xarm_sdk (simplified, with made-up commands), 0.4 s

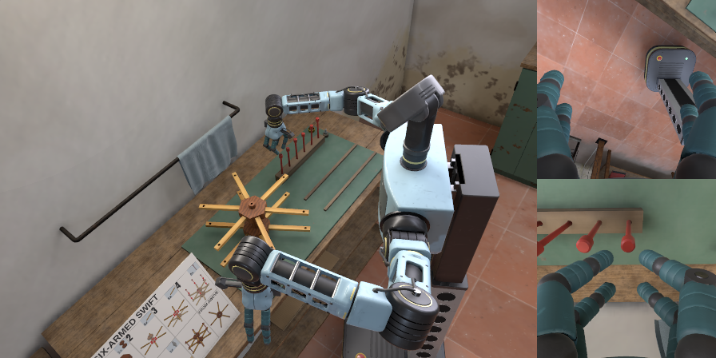R 528 -429 192, 6 -3 -100, 49 87 0, 23, tips 19 -20 131, 19 19 131, -19 19 131, -19 -19 131. L 390 418 482, 0 0 -100, 0 -100 0, 112, tips 19 66 131, 19 -66 131, -19 -66 131, -19 66 131. Base. Camera 199 839 1404, 20 -65 -73, -98 -17 -11
right.set_servo_cartesian([528.1, -429.0, 192.3, 180.0, 3.8, 150.4])
right.set_gripper_position(174)
right.move_thumb(18.5, -19.6, 131.1)
right.move_index(18.6, 19.4, 131.0)
right.move_middle(-18.6, 18.9, 130.9)
right.move_ring(-18.6, -19.4, 131.2)
left.set_servo_cartesian([390.3, 418.2, 482.4, -180.0, 0.0, 0.1])
left.set_gripper_position(850)
left.move_thumb(18.6, 66.1, 131.1)
left.move_index(18.6, -66.1, 131.0)
left.move_middle(-18.6, -66.1, 131.0)
left.move_ring(-18.6, 66.1, 131.0)
base.move(0.0, 0.0, 0.0)

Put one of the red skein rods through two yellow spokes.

right.set_servo_cartesian([528.2, -426.6, 179.6, 179.1, 4.1, 150.3])
right.set_gripper_position(177)
right.move_thumb(18.5, -19.1, 131.2)
right.move_index(18.6, 19.8, 131.1)
right.move_middle(-18.6, 19.2, 131.0)
right.move_ring(-18.6, -19.7, 131.3)
left.set_servo_cartesian([390.3, 418.4, 482.4, -180.0, 0.0, 0.1])
